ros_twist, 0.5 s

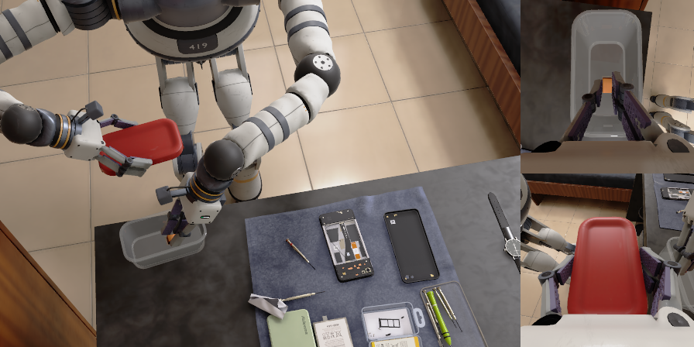R 357 -153 105, -11 76 -64, 99 14 0, 97. L 533 -102 37, 7 -50 -87, -99 -14 0, 15. Camera 1072 2 1035, -54 7 -84, 17 98 -3

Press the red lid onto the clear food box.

right_twist: {linear: {x: 0.000, y: 0.000, z: 0.000}, angular: {x: 0.00, y: 0.00, z: 0.00}}
right_gripper: {position: 0.080}
left_twist: {linear: {x: 0.001, y: -0.002, z: -0.003}, angular: {x: 0.00, y: 0.00, z: 0.00}}
left_gripper: {position: 0.030}
